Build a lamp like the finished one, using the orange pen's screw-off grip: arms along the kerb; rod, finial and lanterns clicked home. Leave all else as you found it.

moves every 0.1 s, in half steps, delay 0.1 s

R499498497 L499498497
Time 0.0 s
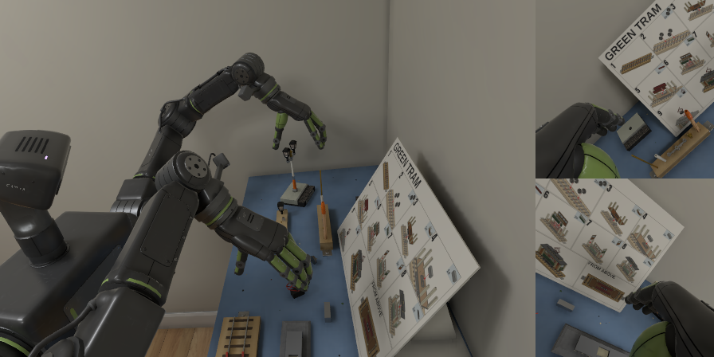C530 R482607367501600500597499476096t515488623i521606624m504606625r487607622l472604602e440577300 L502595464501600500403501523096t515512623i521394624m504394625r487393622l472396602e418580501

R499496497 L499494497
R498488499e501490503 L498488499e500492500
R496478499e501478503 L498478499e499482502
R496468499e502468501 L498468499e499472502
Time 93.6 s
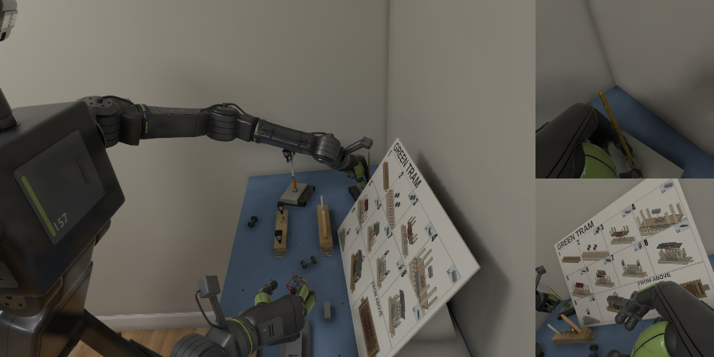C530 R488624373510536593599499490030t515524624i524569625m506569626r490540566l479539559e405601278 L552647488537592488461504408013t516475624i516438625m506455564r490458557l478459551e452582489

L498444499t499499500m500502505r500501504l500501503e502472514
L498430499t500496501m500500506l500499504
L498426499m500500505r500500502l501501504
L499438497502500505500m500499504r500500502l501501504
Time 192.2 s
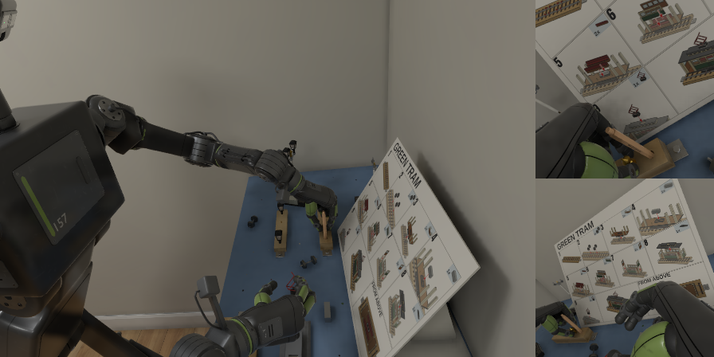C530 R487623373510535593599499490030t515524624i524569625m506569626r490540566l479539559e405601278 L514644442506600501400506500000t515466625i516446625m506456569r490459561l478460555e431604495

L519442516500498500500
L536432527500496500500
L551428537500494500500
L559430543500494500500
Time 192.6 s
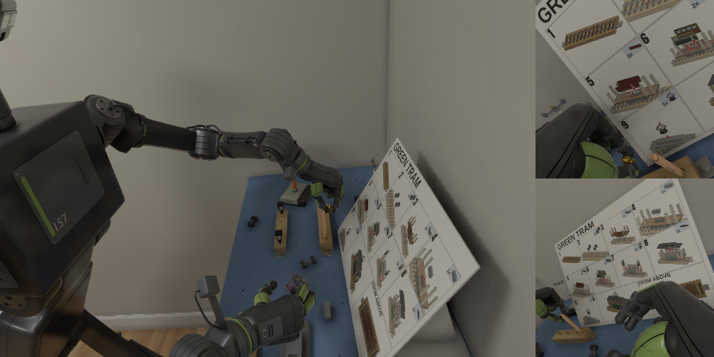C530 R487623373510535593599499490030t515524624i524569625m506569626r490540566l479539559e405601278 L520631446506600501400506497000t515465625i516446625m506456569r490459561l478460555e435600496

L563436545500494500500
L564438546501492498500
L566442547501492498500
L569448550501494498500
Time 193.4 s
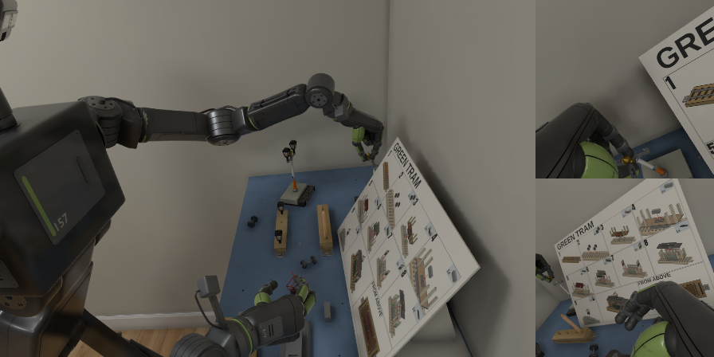C530 R488623373510536593599499490030t515524624i524569625m506569626r490540566l479539559e405601278 L550610468506600501401506488000t515465625i516446625m506456569r490459561l478460555e452585488

L514514512
L504510504
hold
L496498498
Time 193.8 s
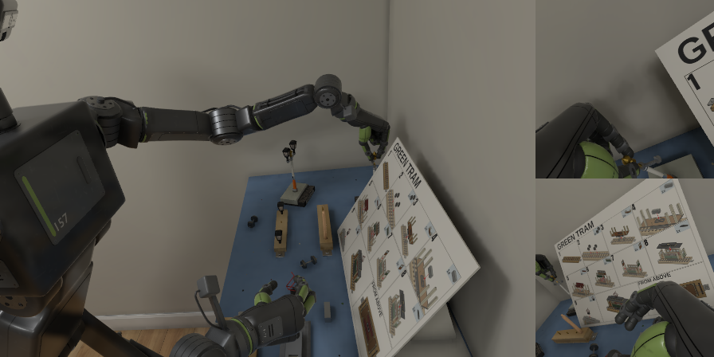C530 R487623373510536593599499490030t515524624i524569625m506569626r490540566l479539559e405601278 L553612470506600502401506487000t516465625i516446625m506456569r490459561l478460555e454584485

hold
hold
L497500496504498500500
L497504496509498500500
L498504495506500501500
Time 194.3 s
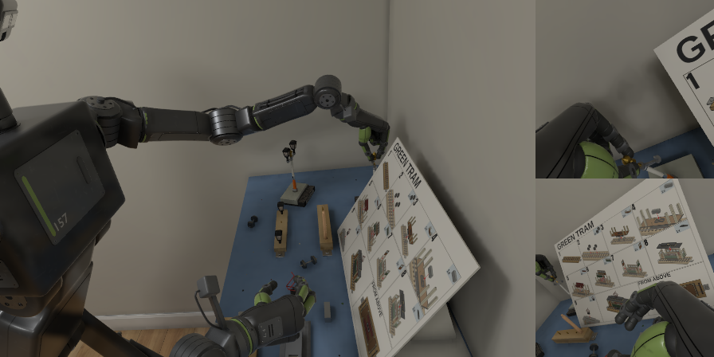C530 R487623373510536593599499490030t515524624i524569625m506569626r490540566l479539559e405601278 L553613470506600503401506487000t516465625i516446625m506456569r490459561l478460555e454584485

L496504498504500502500
L496504498t500497499
L496506498
L497506501
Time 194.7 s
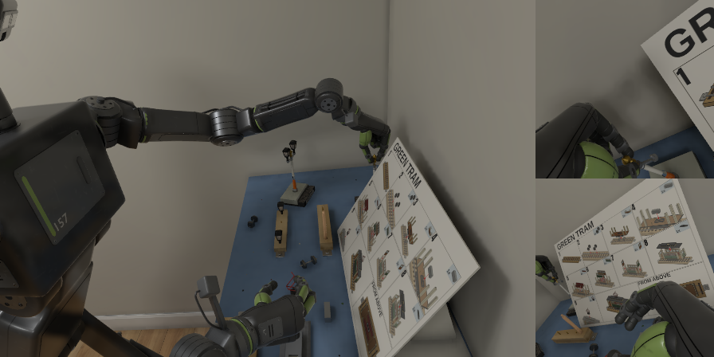C530 R487623373510536593599499490030t515524624i524569625m506569626r490540566l479539559e405601278 L553614470505600507401506487000t516465625i516446625m506456569r490459561l478460555e454585484

L497506501
hold
hold
hold
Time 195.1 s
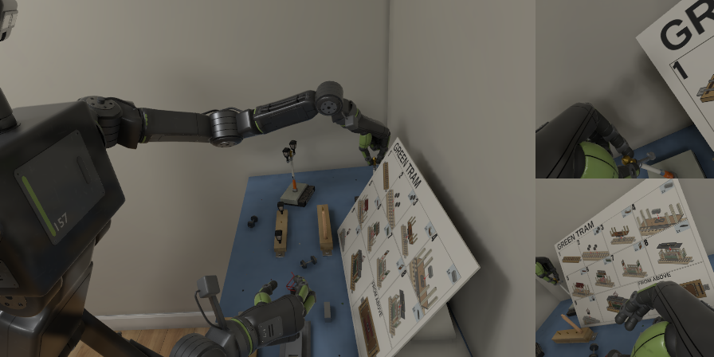C530 R487623373510535593599499490030t515524624i524569625m506569626r490540566l479539559e405601278 L553616470505600506401506487000t515466624i516446625m506456569r490459561l478460555e454585484

Lt500498499i500502499
Lt501500500i500501500
Lt500502500i500498500
Lt500504500i499496500
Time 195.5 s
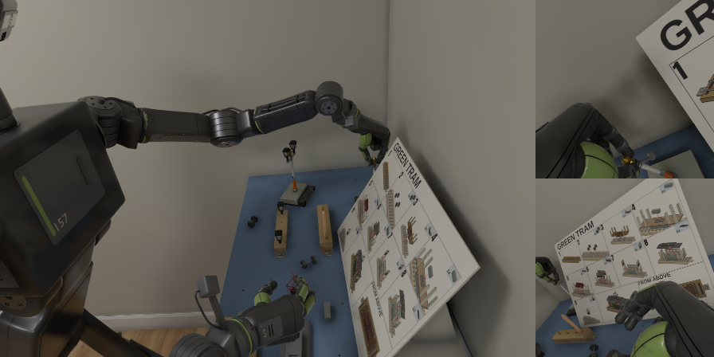C530 R487623373510535593599499490030t515524624i524569625m506569626r490540566l479539559e405601278 L553616470505600506401506487000t515466624i516445626m506456569r490459561l478460555e454585484

Lt500510500i499487500m500500501r500500501l500500501
Lt500513500i499483500m500500502r500500502l500500502
Lt500509500m500501503r500501503
Lm500501503r500501503l500500502
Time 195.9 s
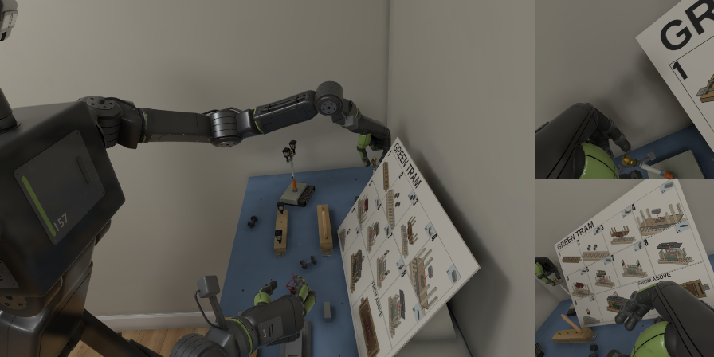C530 R487623373510535593599499490030t515524624i524569625m506569626r490540566l479539559e405601278 L553616470505600506401506487018t515477625i515432626m506456570r490459563l478460557e454585484

Lm500500502r500500502
Lm500500502r500500502l501501502
Lm500499502
hold
L498494499t500499500
L496488498
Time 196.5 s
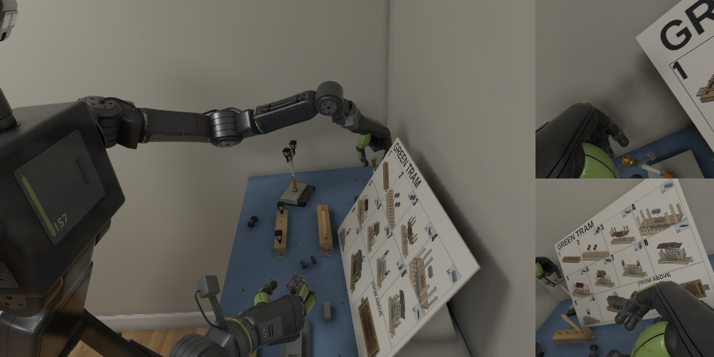C530 R487623373510535593599499490030t515524624i524569625m506569626r490540566l479539559e405601278 L553616470505600506401506487022t515479624i515427625m506457574r491460566l479461559e454585484

L496478498
L500468500
L504466502498494499500
L509474504496488503500
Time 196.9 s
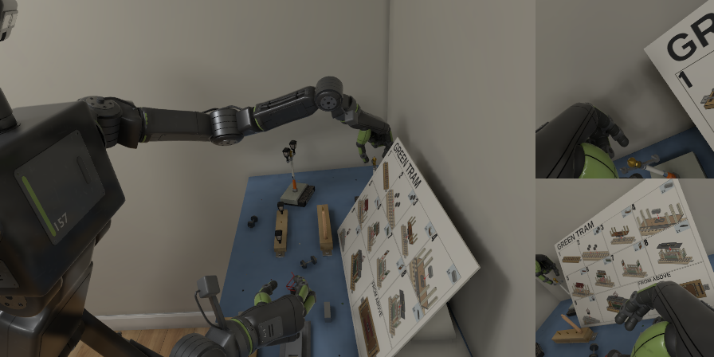C530 R487623373510536593599499490030t515524624i524569625m506569626r490540566l479539559e405601278 L553612470505600506401506487022t515479624i515427625m506456574r491460566l479461559e455584484

L515482505494482504500
L520486505494478504500
L517490506494480504500
L511492505496486503500
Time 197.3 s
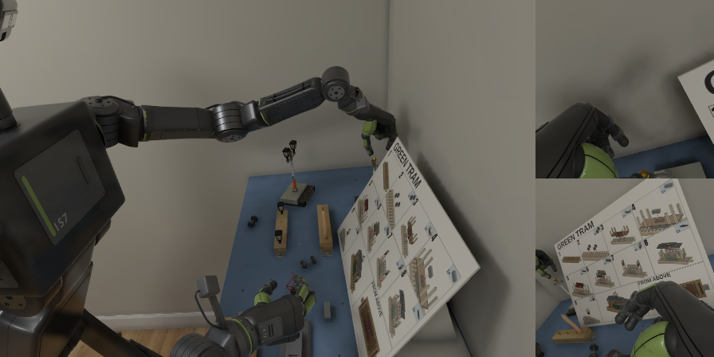C530 R487623373510536593599499490030t515524624i524569625m506569626r490540566l479539559e405601278 L557608471502600503403503474022t515478624i515427625m506456574r491460566l479461559e459579479

L504494504497492501500
L499496502500496500500
hold
hold
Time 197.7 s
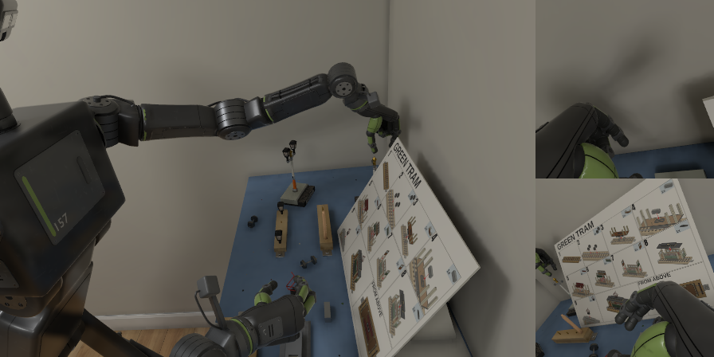C530 R487623373510535593599499490030t515524624i524569625m506569626r490540566l479539559e405601278 L559607472501600500406501467022t515478624i515427625m506456574r491460566l479461559e461577476

L498504499
L498510499
L498510499
L498508499
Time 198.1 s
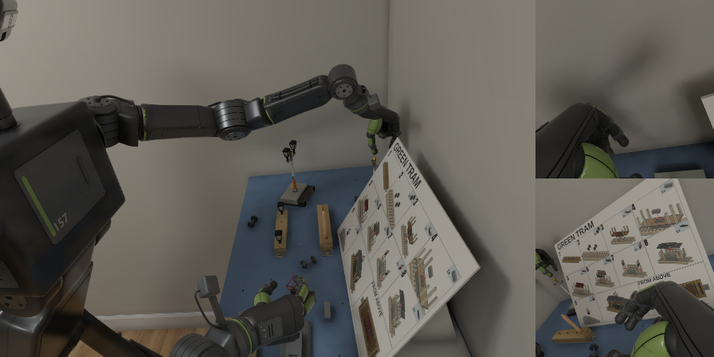C530 R487623373510535593599499490030t515524624i524569625m506569626r490540566l479539559e405601278 L559609472501600501406501467022t515478624i515427625m506456574r491460566l479461559e461577476

L496508498
L496510498
L497516501
L497524501t500501500
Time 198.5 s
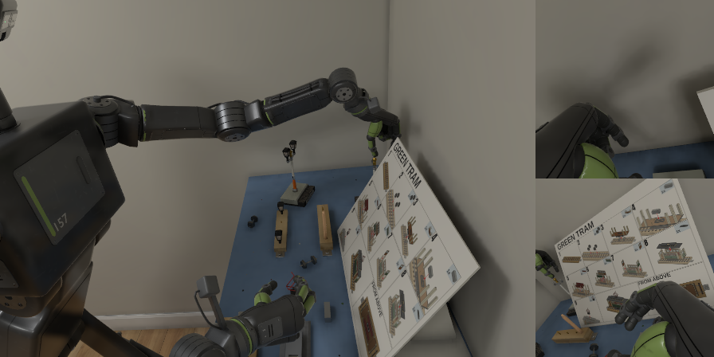C530 R487623373510535593599499490030t515524624i524569625m506569626r490540566l479539559e405601278 L559610472501600501406501467021t515478624i515427625m506456574r491460566l479461559e461578476

L497530501
L496534503
Lt502503501
hold
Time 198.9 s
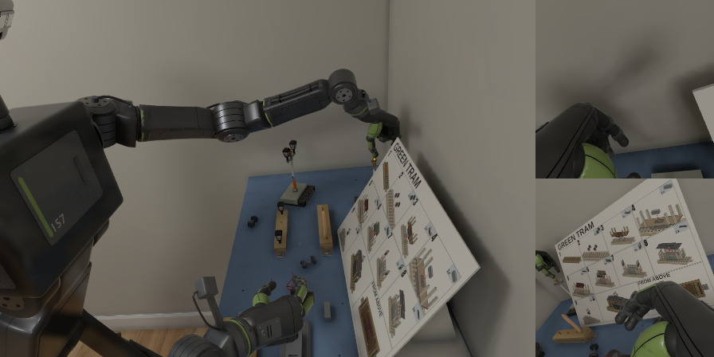C530 R487623373510535593599499490030t515524624i524569625m506569626r490540566l479539559e405601278 L559611471501600500406501467020t513477623i515427625m506456574r491460566l479461559e461578475

Lt503504502
Lt503505502
L497530505t504505502
L497516505t504505502
L497500505t504505502
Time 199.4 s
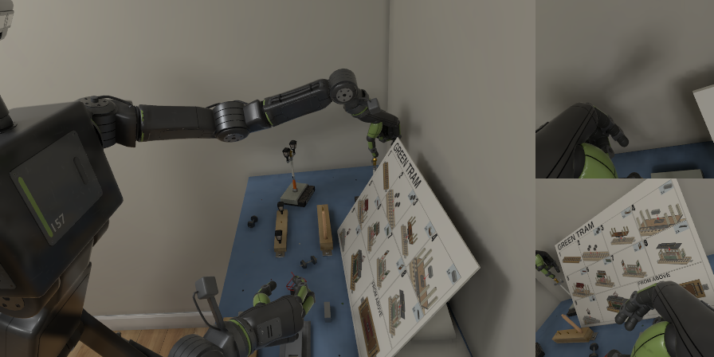C530 R487623373510535593599499490030t515524624i524569625m506569626r490540566l479539559e405601278 L559611471501600500406501467020t514477624i515427625m506456574r491460566l479461559e461578475

L498486504t504505502e496492512
L495474502t503504501
L493474501t499500500
Lt498497499
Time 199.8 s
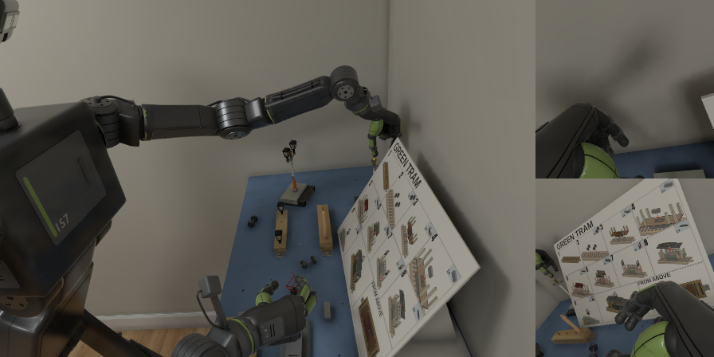C530 R488624373510536593599500490030t515524624i524569625m506569626r490540566l479539559e405601278 L559609472500600501406500467025t518482626i515427625m506456574r491460566l479461559e461576476

hold
L498498499t499498499
hold
hold
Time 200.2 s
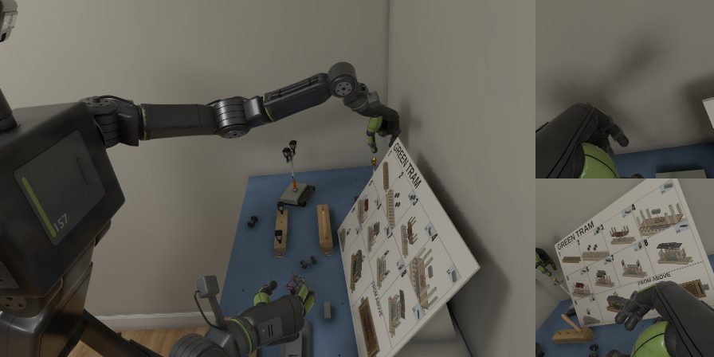C530 R487623373510535593599499490030t515524624i524569625m506569626r490540566l479539559e405601278 L559607472501600501406501467022t516479625i515427625m506456574r491460566l479461559e461576477

L481500493t499502500i500498500
L463502484500502500500
L445496470498504499500i500499500
L431484459499506497500
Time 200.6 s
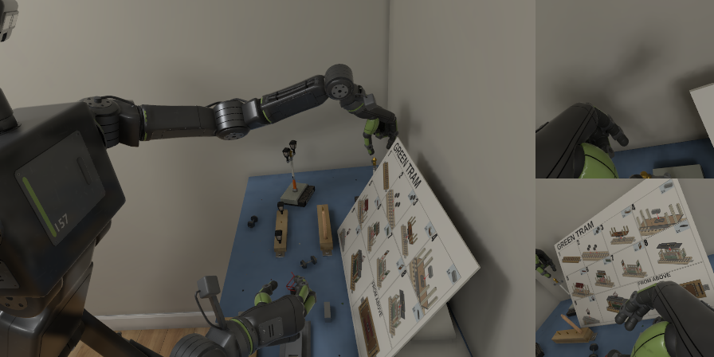C530 R487623373510535593599499490030t515524624i524569625m506569626r490540566l479539559e405601278 L555608470501600501405501468024t515480624i515426625m506456574r491460566l479461559e459579480

L422470450501510498500
L418460445500510500500
L417456443500512500500
L417456443500514500500
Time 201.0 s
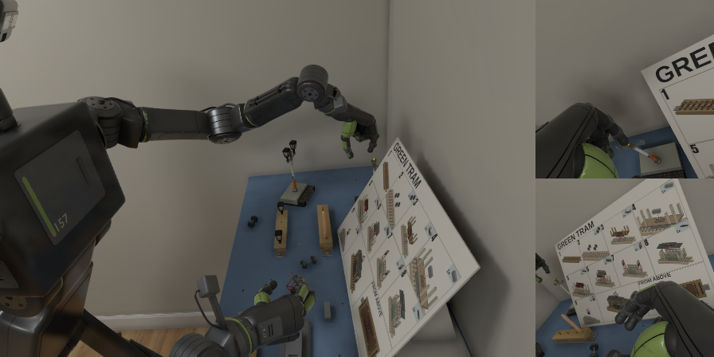C530 R487623373510536593599499490030t515524624i524569625m506569626r490540566l479539559e405601278 L539602460503600501404503473025t515481625i515426625m506456574r491460566l479461559e452584488

L414464444498514499500
L411476446498514499500
L405496453500514500500
L404518459500514500500e470516525
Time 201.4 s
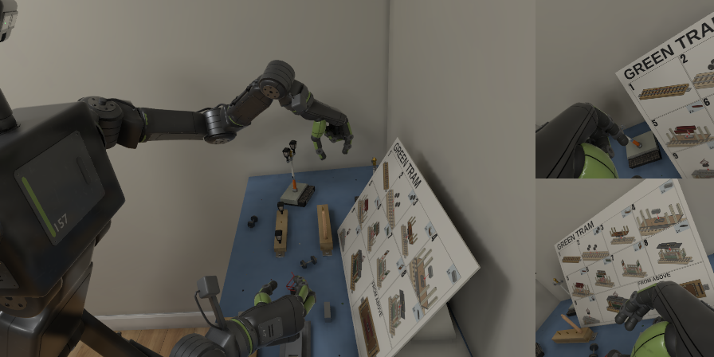C530 R487623373510535593599499490030t515524624i524569625m506569626r490540566l479539559e405601278 L521595448505600500402505483025t515481625i515426625m506456574r491460566l479461559e448586492

L409540468500514500500
L417558479500514500500
L425572485498514499500
L433580491498514499500
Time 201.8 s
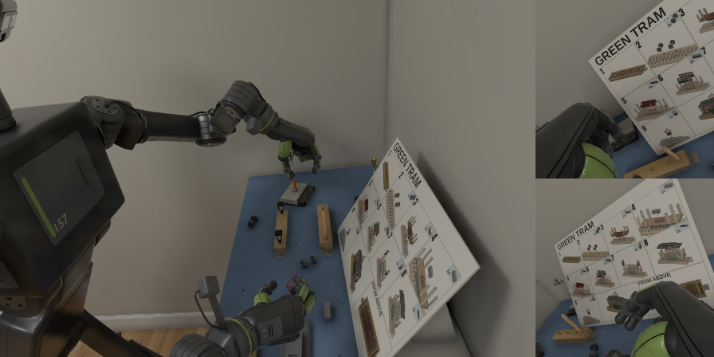C530 R487623373510535593599499490030t515524624i524569625m506569626r490540566l479539559e405601278 L501604441506600500400506494025t515481625i515426625m506456574r491460566l479461559e439591499

L440586495500512500500
L447590498500512500500
L458586499501510498500
L469576500499506497500
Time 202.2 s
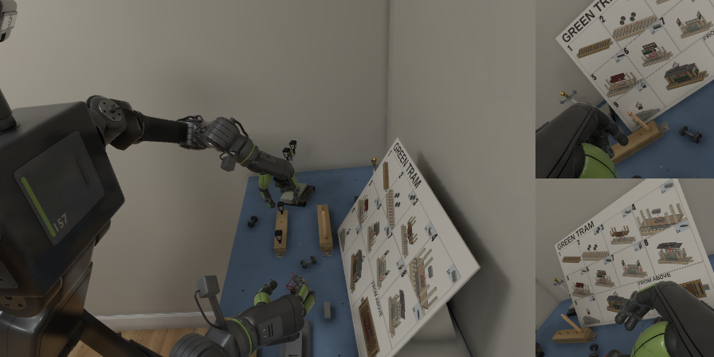C530 R487623373510535593599499490030t515524624i524569625m506569626r490540566l479539559e405601278 L488623439507600500400507504025t515481625i515426625m506456574r491460566l479461559e424595507

L480558499498504499500
L491538500500502500500
L496518498
hold
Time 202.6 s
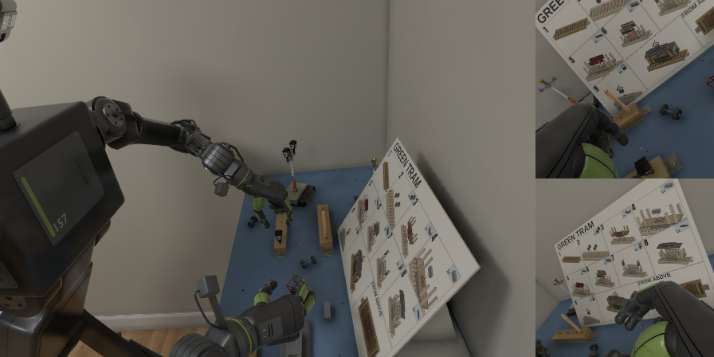C530 R487623373510536593599499490030t515524624i524569625m506569626r490540566l479539559e405601278 L483637439508600499401508507025t515481625i515426625m506456574r491460566l479461559e417597509

hold
hold
L497514501t500494500i500505500
L497530501500502500500
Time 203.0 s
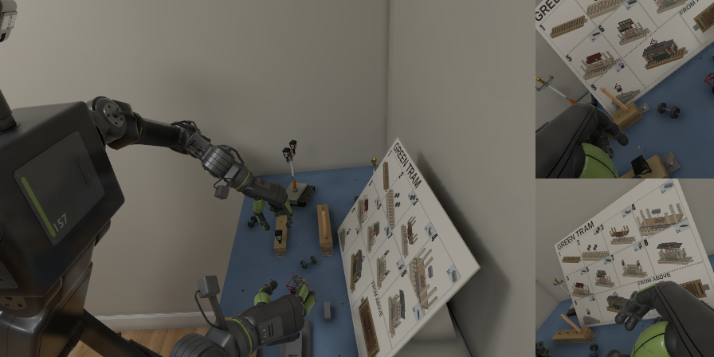C530 R487623373510535593599499490030t515524624i524569625m506569626r490540566l479539559e405601278 L483638439508600499401508507024t515481625i515426625m506456574r491460566l479461559e417598509

L497534501i500505500
L499530502t500495500i500505500e496504498
L498518499t500496500i500505500
Lt500496500i500505500
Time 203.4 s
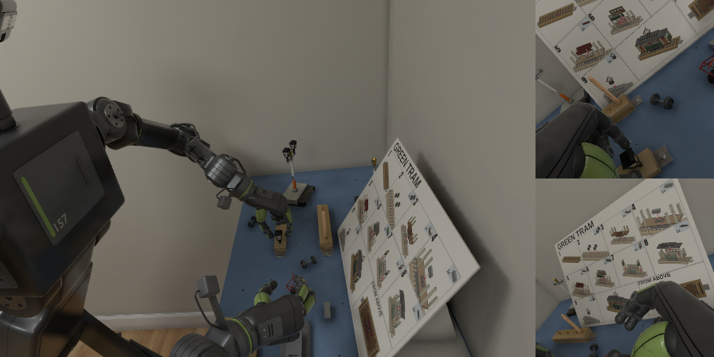C530 R487623373510535593599499490030t515524624i524569625m506569626r490540566l479539559e405601278 L483645440507600499401507508014t515474625i515432626m506456574r491460566l479461559e415599508

Lt500495500i500505500
Lt500495500i500505500
Lt500495500i500506500
Lt500495500i501506500
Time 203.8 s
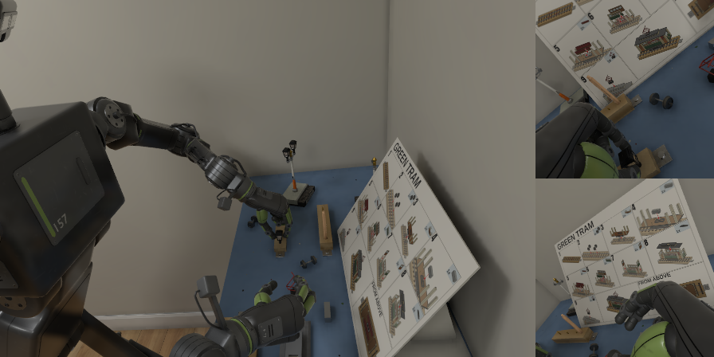C530 R487623373510535593599499490030t515524624i524569625m506569626r490540566l479539559e405601278 L483645439508600499401508508006t515468625i515438626m506456574r491460566l479461559e415599508

Lt500499500i501503500
Lt500495498i501505498m500500499r500500499l500500499
L497496501t500494498i500506498m500500497r500500497l500500497
L497486501t501491498i501507498
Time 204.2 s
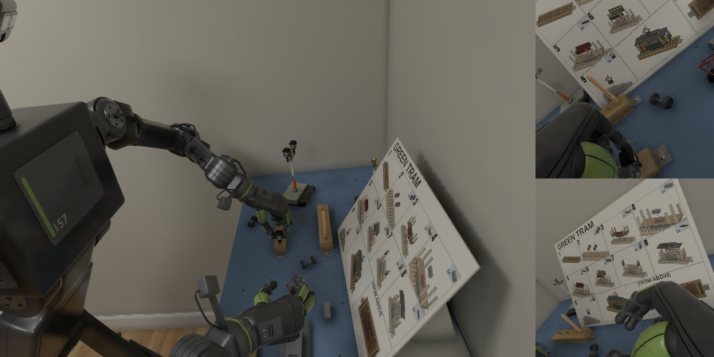C530 R487623373510535593599499490030t515524624i524569625m506569626r490540566l479539559e405601278 L483645440508600499401508508004t515467625i516441626m506456574r491460566l479461559e415599508

L502472501m500500497r500500497
L515456505m500500497r500500497l500499498
L531446509t501493498m500500497l500499498
L550440516
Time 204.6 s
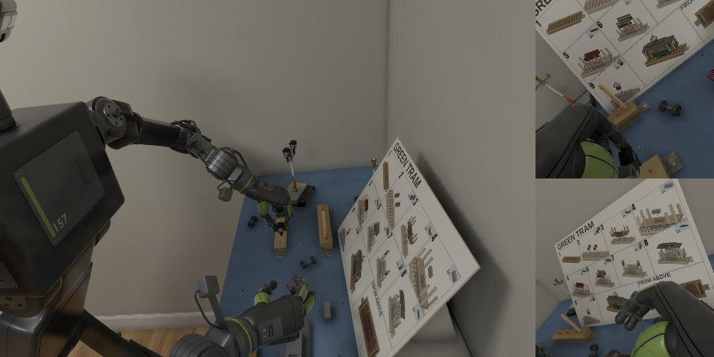C530 R487623373510535593599499490030t515524624i524569625m506569626r490540566l479539559e405601278 L486638441508600499401508508003t515466625i516441626m507456570r491460562l479460556e417597509

L567440522m500500497r499499498l500499498
L574442526
L578444528
L580446529
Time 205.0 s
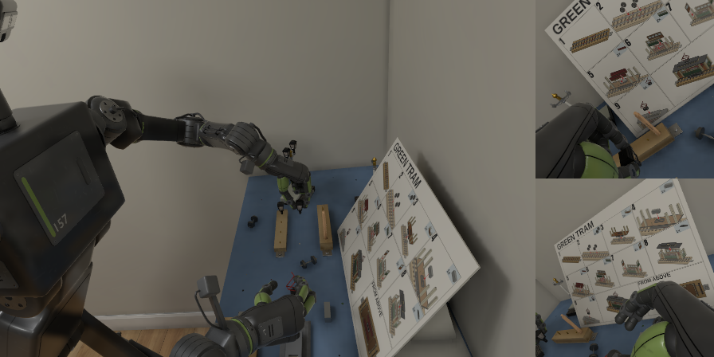C530 R487623373510536593599499490030t515524624i524569625m506569626r490540566l479539559e405601278 L501626446507600499401507508003t515466625i516441626m507456567r490459559l478459554e424593508

L581448527
L581452527
L582454528501498498500
L584458529
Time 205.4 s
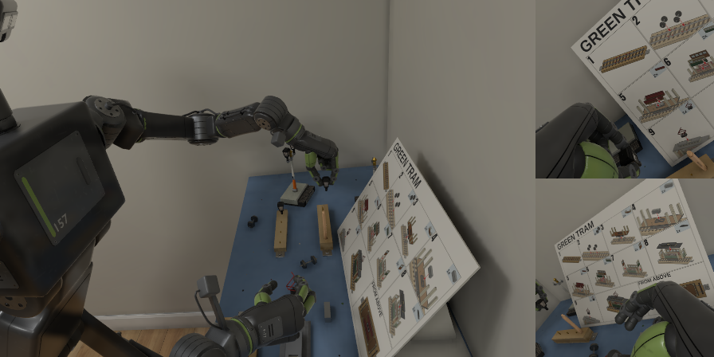C530 R487623373510535593599499490030t515524624i524569625m506569626r490540566l479539559e405601278 L520615452507600499401507508003t515466625i516441626m507456567r490459559l478459553e434591503

L584460529
L584464529
L584470529
L576480527
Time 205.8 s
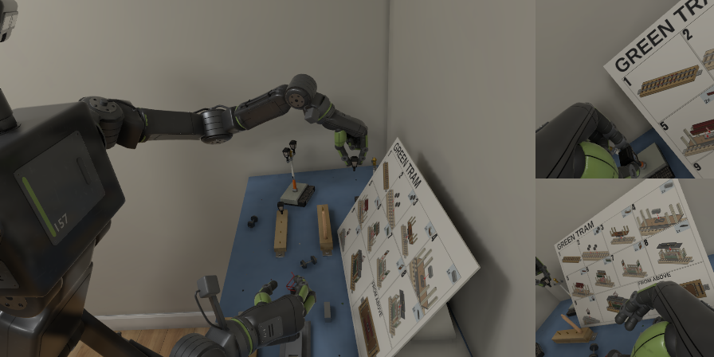C530 R487623373510536593599499490030t515524624i524569625m506569626r490540566l479539559e405601278 L539607459507600499401507507003t515466625i516441626m507456567r490459559l478459553e445587495

L564492523
L542506514
L521514508
L506510505
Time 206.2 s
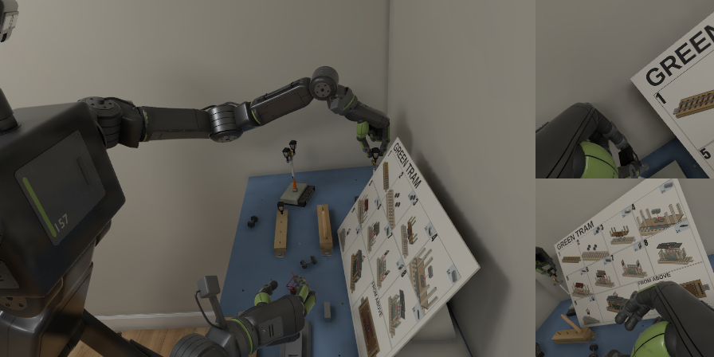C530 R488624373510535593599499490030t515524624i524569625m506569626r490540566l479539559e405601278 L552607463507600499401507507003t515466625i516441626m507456567r490459559l478459553e454583487

L499502502
hold
hold
hold
L498502499500496500500
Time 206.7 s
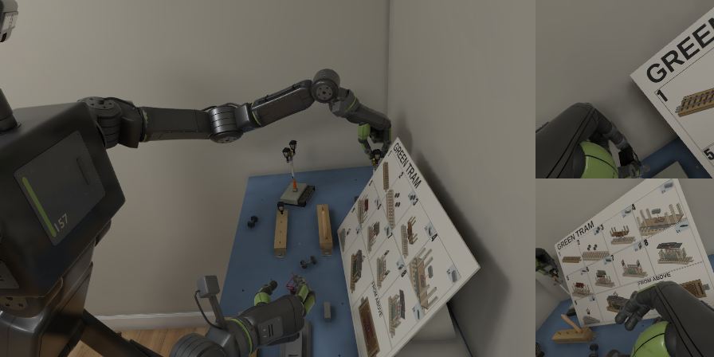C530 R487623373510536593599499490030t515524624i524569625m506569626r490540566l479539559e405601278 L552608464508600499401508507003t515466625i516441626m507456567r490459559l478459553e454583486

L496506500500494500500
L496506498500496500500
L498506499
L498506499
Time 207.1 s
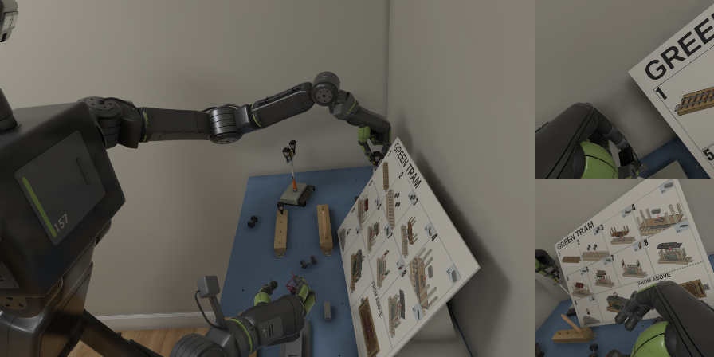C530 R487623373510536593599499490030t515524624i524569625m506569626r490540566l479539559e405601278 L552610464508600500400508504003t515466625i516441626m507456567r490459559l478459553e454584486

L496506498
L496504498t502493498r500499499
L497504501
hold
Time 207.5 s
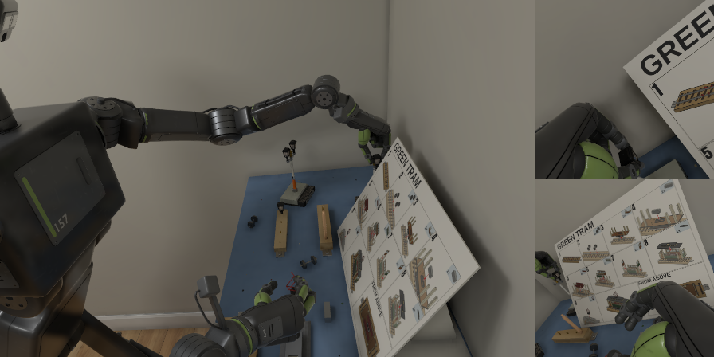C530 R487623373510535593599499490030t515524624i524569625m506569626r490540566l479539559e405601278 L552611463508600500400508504003t516466625i516441626m507456567r490459559l478459553e453585486

hold
hold
Lt500497499i500504499
Lt499500500i500501500
Lt500502500i500498500
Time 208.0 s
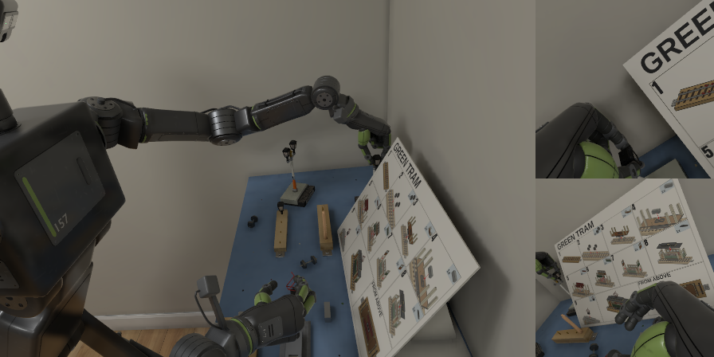C530 R487623373510535593599499490030t515524624i524569625m506569626r490540566l479539559e405601278 L552612464508600500400508504003t516467625i516440626m507456567r490458559l478459553e453585486

Lt500504500i500496500
Lt500510499i499489499m500500502r500500502l500500501
Lt499511499i499487499m500500505r500500503l500501504
Lt499508500i499491500m500500505r500500504
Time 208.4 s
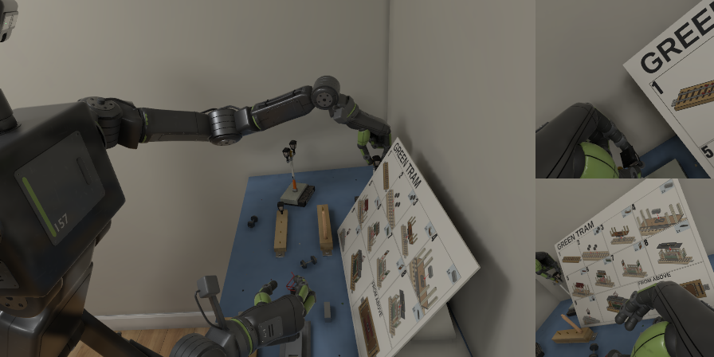C530 R487623373510535593599499490030t515524624i524569625m506569626r490540566l479539559e405601278 L552612464508600500400508504010t516471625i516436626m507456567r490458559l478459553e453585486

Li500497500m500500505l500500503
Lr500500502l500500502
Lr500500502
hold
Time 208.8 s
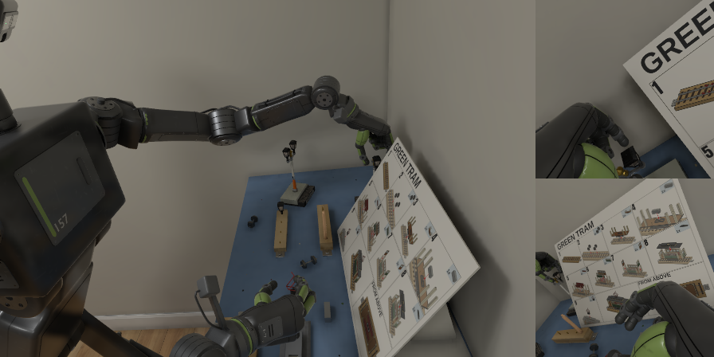C530 R487623373510535593599499490030t515524624i524569625m506569626r490540566l479539559e405601278 L552612464508600500400508504022t515479625i515428625m507456573r490459564l478460558e453585486

Lm500500501r500500502
L496496498r500501501l501501501
L496492498r500501501
L498482499r500501501
L498470499
L506466496501500503500
